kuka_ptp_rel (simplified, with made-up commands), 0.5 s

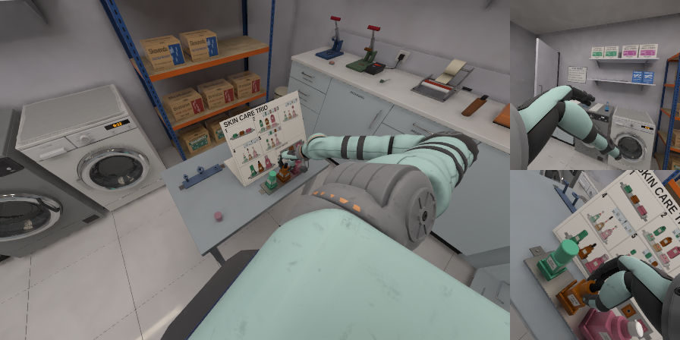R joints -42 73 8 112 68 -31 20, 255 -504 80, -1 0 -100, 100 1 -1, 19, tips 11 23 104, 20 55 105, 5 55 104. L joints -46 55 69 130 118 -44 49, 285 451 470, 65 -61 -46, -76 -51 -40, 81, tips 13 10 103, 18 -89 104, 3 -89 105. Torso joints 410. Base. Head -49 51. Camera 45 -59 657, 41 -47 -78, -75 -66 1

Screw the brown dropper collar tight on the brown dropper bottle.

R: PTP_REL {A1 13.09, A2 -27.19, A3 3.86, A4 10.02, A5 -23.40, A6 -52.78, A7 59.41}
R: GRIP(4.1)
L: PTP_REL {A1 -0.05, A2 0.16, A3 0.05, A4 0.03, A5 -0.13, A6 0.09, A7 0.20}
